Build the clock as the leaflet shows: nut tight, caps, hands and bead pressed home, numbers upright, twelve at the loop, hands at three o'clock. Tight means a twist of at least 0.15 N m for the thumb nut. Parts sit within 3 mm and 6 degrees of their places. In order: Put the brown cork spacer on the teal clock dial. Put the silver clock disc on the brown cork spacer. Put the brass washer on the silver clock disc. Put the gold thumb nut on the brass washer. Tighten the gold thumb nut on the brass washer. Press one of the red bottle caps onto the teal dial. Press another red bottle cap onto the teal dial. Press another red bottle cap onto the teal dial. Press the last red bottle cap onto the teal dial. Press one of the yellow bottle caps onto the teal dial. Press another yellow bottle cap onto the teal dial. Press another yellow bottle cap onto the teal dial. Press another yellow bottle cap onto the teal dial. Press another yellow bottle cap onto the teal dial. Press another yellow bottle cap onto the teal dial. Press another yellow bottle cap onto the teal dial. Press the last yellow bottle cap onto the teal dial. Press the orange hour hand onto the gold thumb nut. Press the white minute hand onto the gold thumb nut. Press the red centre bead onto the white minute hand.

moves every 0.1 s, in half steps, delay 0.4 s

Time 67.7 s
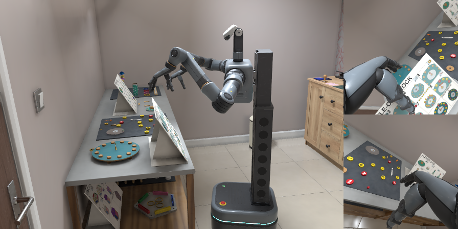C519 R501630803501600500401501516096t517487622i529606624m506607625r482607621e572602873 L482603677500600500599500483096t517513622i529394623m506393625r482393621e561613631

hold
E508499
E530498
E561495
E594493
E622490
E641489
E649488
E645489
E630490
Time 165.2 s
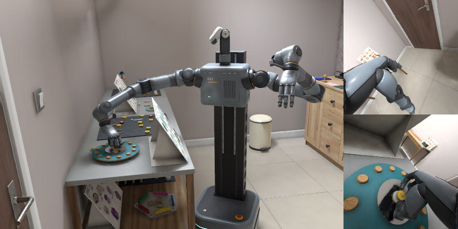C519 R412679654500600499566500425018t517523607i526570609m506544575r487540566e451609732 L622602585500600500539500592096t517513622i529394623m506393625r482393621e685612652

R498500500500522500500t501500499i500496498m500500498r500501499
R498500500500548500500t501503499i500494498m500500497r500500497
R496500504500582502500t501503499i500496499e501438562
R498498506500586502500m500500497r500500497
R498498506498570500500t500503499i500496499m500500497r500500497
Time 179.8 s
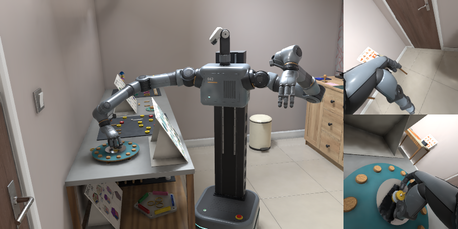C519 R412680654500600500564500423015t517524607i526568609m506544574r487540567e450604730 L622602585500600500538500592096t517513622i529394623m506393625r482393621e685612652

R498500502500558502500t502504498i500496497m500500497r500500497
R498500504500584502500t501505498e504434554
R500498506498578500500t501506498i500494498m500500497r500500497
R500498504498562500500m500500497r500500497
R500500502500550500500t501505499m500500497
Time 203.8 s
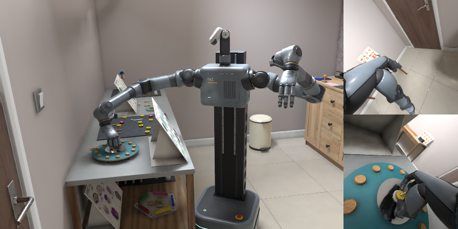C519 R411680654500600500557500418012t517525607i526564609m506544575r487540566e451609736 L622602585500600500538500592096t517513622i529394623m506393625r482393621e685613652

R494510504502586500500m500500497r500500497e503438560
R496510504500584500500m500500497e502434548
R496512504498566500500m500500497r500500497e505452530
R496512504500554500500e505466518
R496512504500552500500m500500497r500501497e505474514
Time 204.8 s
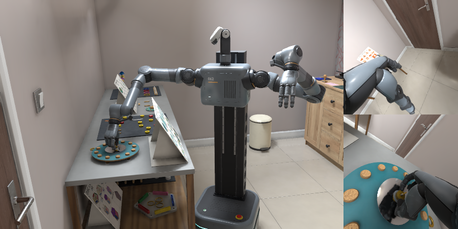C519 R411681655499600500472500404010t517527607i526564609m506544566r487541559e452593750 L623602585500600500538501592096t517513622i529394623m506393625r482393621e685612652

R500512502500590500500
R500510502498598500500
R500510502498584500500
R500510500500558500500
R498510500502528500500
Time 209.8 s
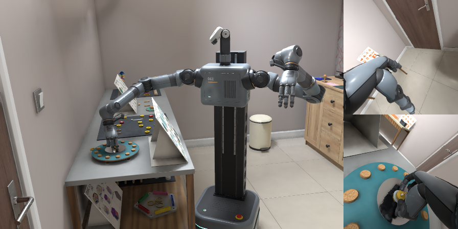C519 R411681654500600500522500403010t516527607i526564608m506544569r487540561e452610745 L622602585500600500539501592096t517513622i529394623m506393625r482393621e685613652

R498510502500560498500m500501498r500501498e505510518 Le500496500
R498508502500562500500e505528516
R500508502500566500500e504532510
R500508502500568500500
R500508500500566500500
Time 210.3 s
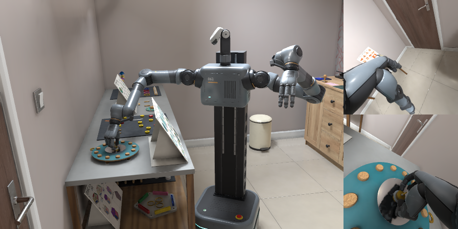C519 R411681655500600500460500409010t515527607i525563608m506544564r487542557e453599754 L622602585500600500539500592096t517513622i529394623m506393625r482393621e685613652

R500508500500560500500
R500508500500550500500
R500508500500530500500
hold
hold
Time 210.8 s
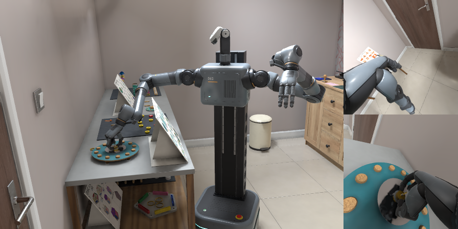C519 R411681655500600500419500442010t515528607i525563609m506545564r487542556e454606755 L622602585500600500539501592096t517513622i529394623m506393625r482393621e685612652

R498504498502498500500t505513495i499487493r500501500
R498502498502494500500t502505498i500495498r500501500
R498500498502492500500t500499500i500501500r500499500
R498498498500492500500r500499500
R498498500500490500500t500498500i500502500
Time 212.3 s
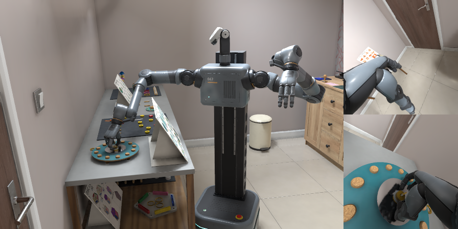C519 R411681655499600501458501409019t515522607i526570609m506544566r487541558e453599754 L622602585500600500538500592096t517513622i529394623m506393625r482393621e685613652

R502500498502418498500
R504500498500410498500
R504502498500406500500r500500501
R506500498502432500500
R504500498502470500500
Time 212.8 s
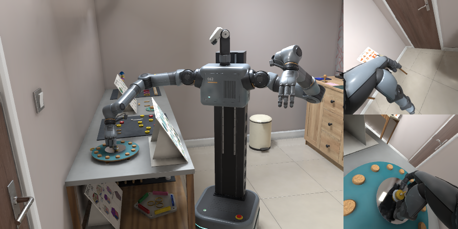C519 R410680654499600500516500401018t517522607i526570609m506544574r487540566e452605749 L622602585500600500539501592096t517513622i529394623m506393625r482393621e685613652

hold
hold
R500500502
hold
hold
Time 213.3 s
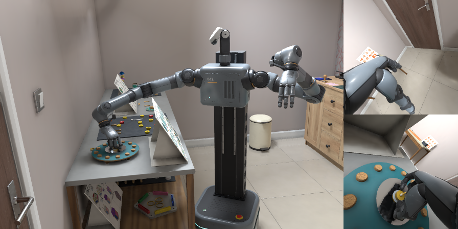C519 R411681654500600499566500425018t517522607i526570609m506544575r487540567e452615733 L622602585500600500538500592096t517513622i529394623m506393625r482393621e685613652

hold
hold
R502498502
hold
hold
R498498500500506500500t500501500i500499500
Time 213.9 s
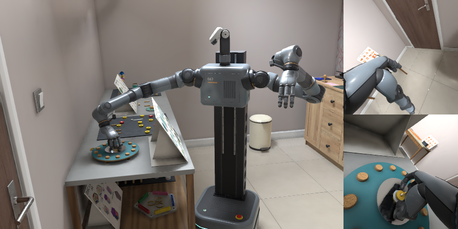C519 R411681654499600500566500425018t517522607i526570609m506544575r487540567e452615732 L622602585500600500538500592096t517513622i529394623m506393625r482393621e685613652

R498498500500510500500t500505500i499495500
R500498500500514500500
R500498500500514500500i499495500
R500502500500514500500t500498500i499495500
R500506500500514500500t501500499i500497498
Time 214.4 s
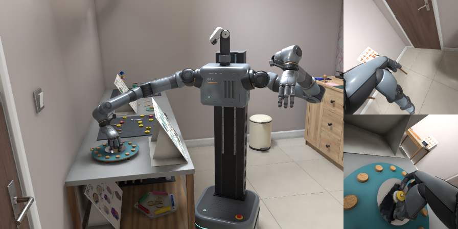C519 R411680654499600500565500424018t517522607i526570609m506544575r487540567e452615733 L622602585500600500538500592096t517513622i529394623m506393625r482393621e685613652

R500510500500514500500t501508497i499491495m500500497r500500497
R498512502500518500500t502517494i499487492
R498508502500534500500t502518494i499486493m500500497r500500497
R496506502500554500500t503519493i499484492m500500497r500500497
R496506502500564500500m500500497r500500497e500454550
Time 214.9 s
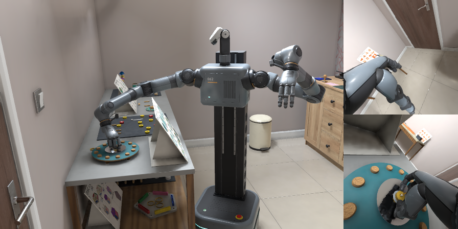C519 R411680654499600500554500416013t517524607i525564609m506544575r487540567e452614737 L622602585500600500539500592096t517513622i529394623m506393625r482393621e685613652

R496508502500566500500m500500497r500500497
R496508504500566500500m500500497r500500497
R496508504500566502500
R496508504500562500500m500500497r500501497
R498508502500560500500e505502520 Le500498500
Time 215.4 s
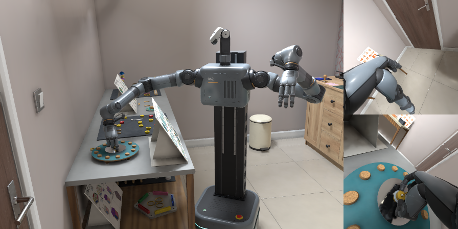C519 R411681654499600500520500402010t516527607i525563608m506544570r487540562e452608747 L622602585500600500539501592096t517513622i529394623m506393625r482393621e685613652

R500508502500562500500m500500497e507528520
R500508502500566500500r500501499e505534512
R500508502500568500500
R500506502500566500500
R500506502500562500500
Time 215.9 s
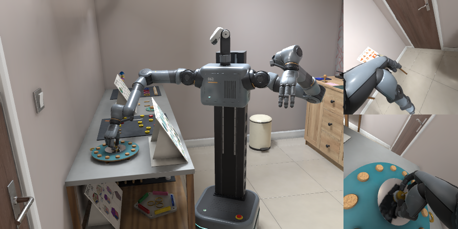C519 R411681655499600501458500409010t515528607i525564608m506544566r487541558e453601754 L622602585500600500538500592096t517513622i529394623m506393625r482393621e685612652

R500506502500554500500
R500506502500536500500
hold
R500506500502504500500
hold
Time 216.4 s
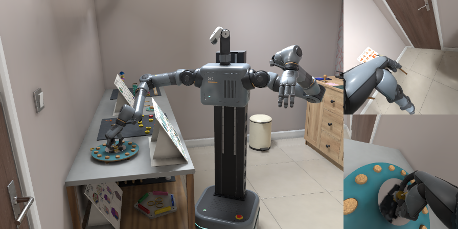C519 R411681655500600500418500443010t515528607i525564608m506544564r487542557e454608754 L622602585500600500539500592096t517513622i529394623m506393625r482393621e685612652

hold
R500504502500498498500t506516493i499484492m500501499r500501499
R500502502502494498500t503507497i500493497
R500502500502492500500t500499500i500499500m500499500r500499500
R500500500500492500500i500501500m500499501r500499501
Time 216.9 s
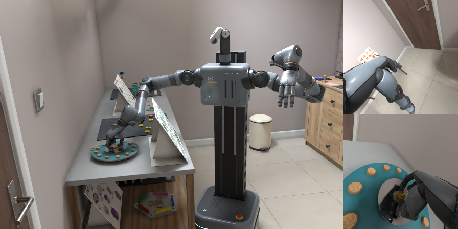C519 R411681655499600500410499457010t515528607i525564608m506544564r487542557e454612753 L622602585500600500539501592096t517513622i529394623m506393625r482393621e685612652

R500500500500490500500t499498500i500502500
R498500500502482500500t499497500i500502500
R498500500502454500500t499495501i500504500
R498500498502426498500t499496500
R498500498500422498500t501498500m500500503r500499502e496446500
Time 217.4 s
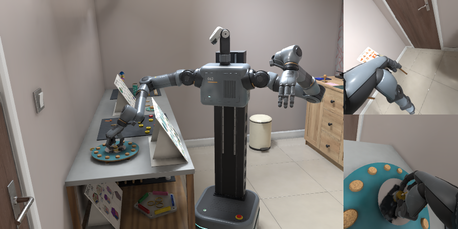C519 R411681655500600500412500453011t515527607i526565609m506544564r487542557e454610753 L622602585500600500539500592096t517513622i529394623m506393625r482393621e685612652

R498498498498430500500t502500500m500500505r500499504
R496498498500436500500i500501500m500500506r500499505
R496498498500438500500t502501500m500500506r500499506
R500500498500440500500m500500505
R502500498500438500500t501500500m500500504r500500504
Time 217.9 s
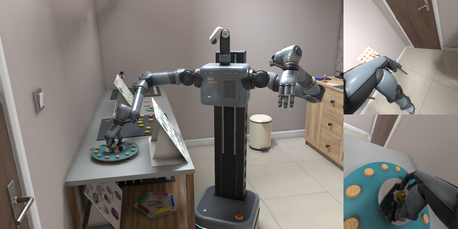C519 R411681655500600501442501418018t514522607i526569609m506544565r487542558e453602755 L622602585500600500538500592096t517513622i529394623m506393625r482393621e685612652

R504500498502428498500
R504500498502416498500
R504502498500408498500
R504500498500408500500
R504500498500436500500
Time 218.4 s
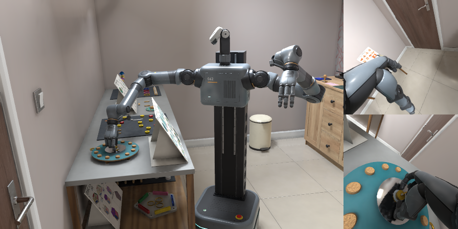C519 R410681655499600500496500400018t517523608i526570609m506544573r487540565e452602751 L622602585500600500538500592096t517513622i529394623m506393625r482393621e685612652

R504500500502472500500
hold
hold
R498500500
hold
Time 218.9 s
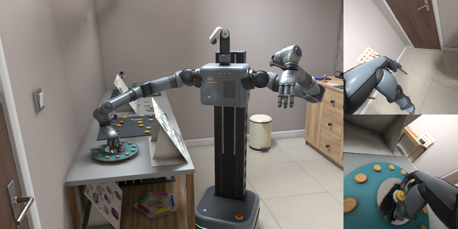C519 R411681654500600499565499424018t517522608i526570609m506544574r487540566e452615733 L622602585500600500538500592096t517513622i529394623m506393625r482393621e685612652

Rt501502500i500499500
R498498500500506500500t500505500i499495500
R496494500500510500500
R498494500500514500500t500504500i500495500
R500498500500514500500t500498500i500498500
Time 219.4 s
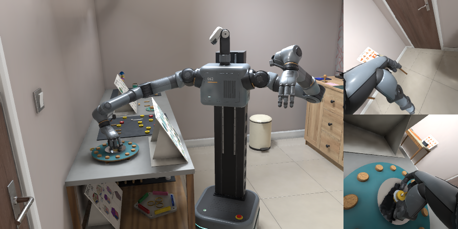C519 R411681654500600500566500425018t517522608i526570609m506544574r487540566e452615732 L622602585500600500538500592096t517513622i529394623m506393625r482393621e685612652

R500502500500514500500t501503498i500495498r500500499
R498506502500514500500t502511495i499489494m500500497r500500497
R498508502500514500500t503518493i499484491
R498510502500516500500m500500497r500500497
R498510502500532500500t503518494i499483492m500500497r500500497
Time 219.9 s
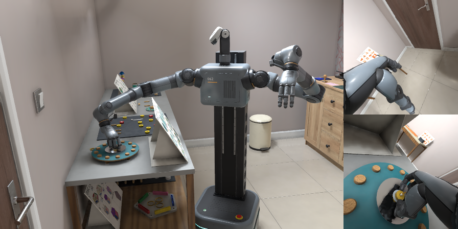C519 R411680654500600500558500418013t517525608i526565609m506544574r487540566e452614736 L622602585500600500539500592096t517513622i529394623m506393625r482393621e685612652

R496510502500552500500m500500497
R496510502500562500500t504517493m500500497r500500497
R496510502500566502500m500500497r500500497e500450544
R496512502500566502500
R494510504500566500500m500500497r500501497
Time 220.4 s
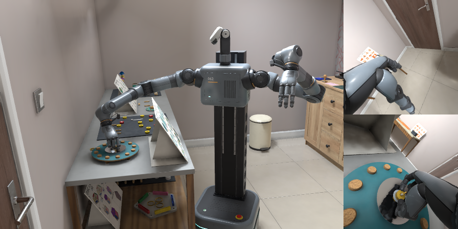C519 R411681654500600500538500408010t516528607i526564608m506544570r487541562e452612744 L623602585500600500539501592096t517513622i529394623m506393625r482393621e685612652

R496510504500564498500
R498512502500560500500e505498518 Le500498500
R500510502500560500500m500501498r500501499e505526518
R500510502500566500500e505534512
R498510502500568500500
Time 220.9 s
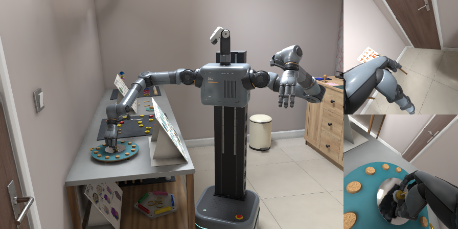C519 R411681655499600500480500402010t515528607i525564608m506544566r487541558e452599752 L623602585500600500538501592096t517513622i529394623m506393625r482393621e685612652

R500510502500568500500
R500510502500564500500
R500510502500556500500
R500510502500540500500
hold
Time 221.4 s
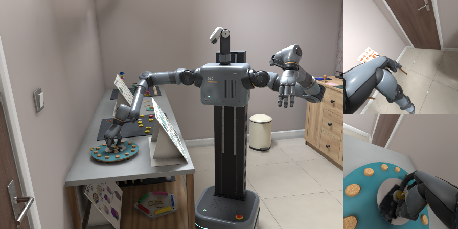C519 R411681655500600500429500429010t515528607i525564608m506545564r486542557e454606755 L622602585500600500539501592096t517513622i529394623m506393625r482393621e685612652

Rt507517493i499483490r500501500
hold
hold
R500506500502498500500t503509497i499491496
R500504500502496500500t499500500i500499500r500499500
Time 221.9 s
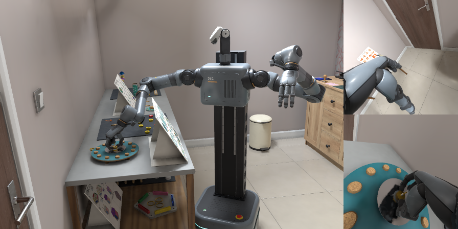C519 R411681655499600500410499457010t514528607i525564609m506545564r486542556e454612753 L622602585500600500539500592096t517513622i529394623m506393625r482393621e685612652

R500502500502494498500t499499500i500501500
R498498502500494498500t499498500i500502500
R498498502500490500500t500497500i500502500
R498500500500482500500t500497500i500502500
R498500498500454500500t500496500i500504500
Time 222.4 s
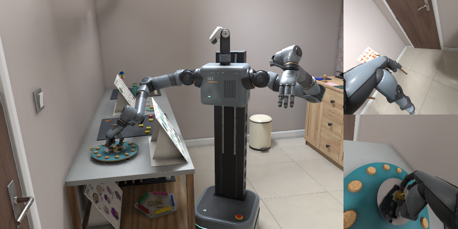C519 R411681655499600500410499456010t515528607i526564609m506545564r486543556e454612753 L622602585500600500539500592096t517513622i529394623m506393625r482393621e685612652

R498500498502426500500t501498500m500499502r500499502
R498498500502420500500t502499500m500500506r500499505e496442502
R498498498500430500500t503500500m500500506r500499505
R498498498498436500500m500500506r500499506
R498500498500438498500m500500505r500499505
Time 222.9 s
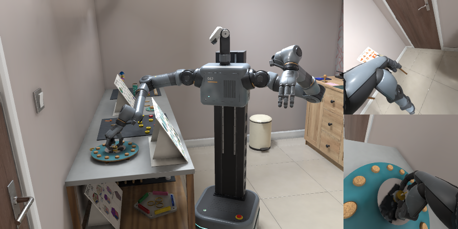C519 R411681655500600501421500439016t514524607i526568609m506545564r486542556e454608755 L622602585500600500538500592096t517513622i529394623m506393625r482393621e685612652

R498498498500438500500m500499505r500499504
R504500498500438500500r500500503
R504500498502428500500
R504500498502416498500
R504500496502408498500
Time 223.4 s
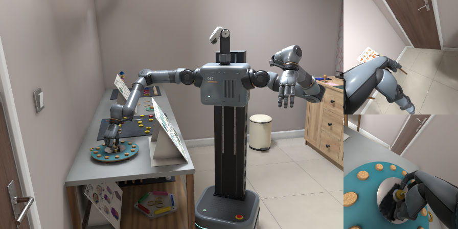C519 R410681655499600501479500402018t517523607i526570609m506544572r487540565e452600751 L622602585500600500539500592096t517513622i529394623m506393625r482393621e685612652

R504502498500408498500
R504500498500436498500
R504500500502472500500
hold
hold
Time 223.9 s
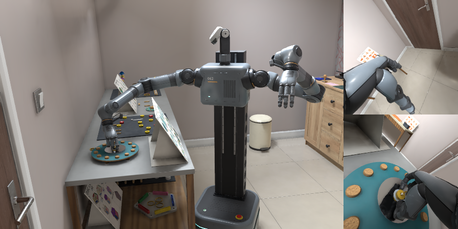C519 R410681654499600499549500413018t517523607i526570609m506543575r487540567e452614736 L622602585500600500539501592096t517513622i529394623m506393625r482393621e685612652

hold
hold
hold
hold
hold
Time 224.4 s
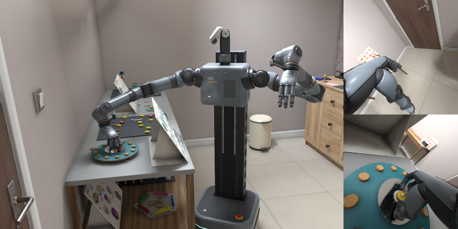C519 R411681654500600500566500425018t517523607i526570609m506543575r487540567e452615732 L622602585500600500538500592096t517513622i529394623m506393625r482393621e685612652

Re494484498
Re492470498
Re492468494
Re496470496
Re496470492
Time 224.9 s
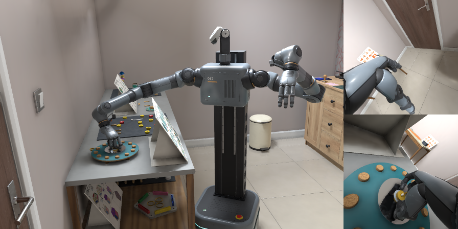C519 R411681654500600500565500424018t517523607i526570609m506543575r487540567e452615732 L622602585500600500539500592096t517513622i529394623m506393625r482393621e685612652

Re495472488
R498498500
hold
hold
hold
